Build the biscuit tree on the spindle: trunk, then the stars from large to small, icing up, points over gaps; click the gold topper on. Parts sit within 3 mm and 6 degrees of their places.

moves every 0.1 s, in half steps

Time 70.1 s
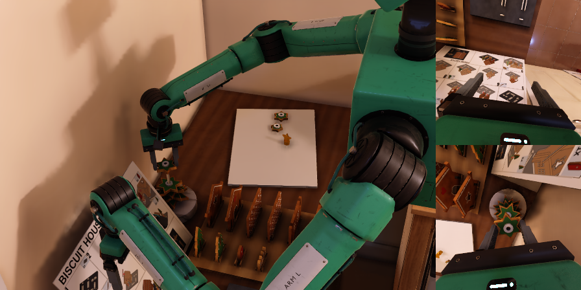C540 R448793580500600500402500478049e528718621 L438771470500600500468500405110e501751410

hold
hold
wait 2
R506500503
hold
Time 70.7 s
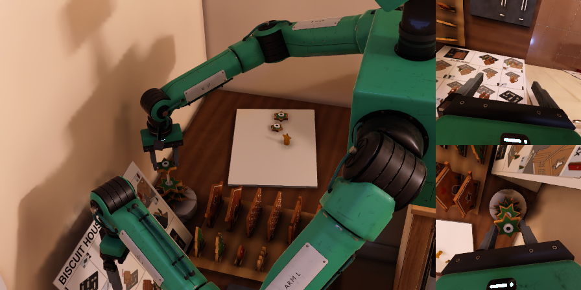C540 R448793580500600500402500478049e529719622 L438771470500600500468500405110e501751410

R504498503
hold
hold
R502502500
R504508501
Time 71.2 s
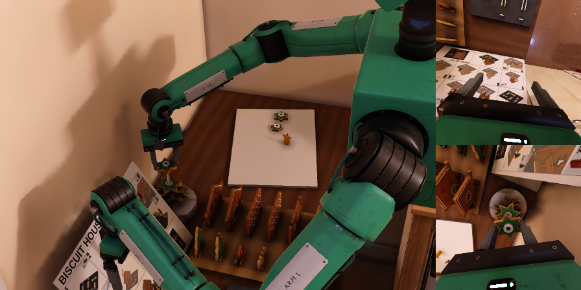C540 R448793580500600500402500478049e529719622 L438771470500600500468500405110e501751410

R504514501
R502516500
R502528500
R502542500
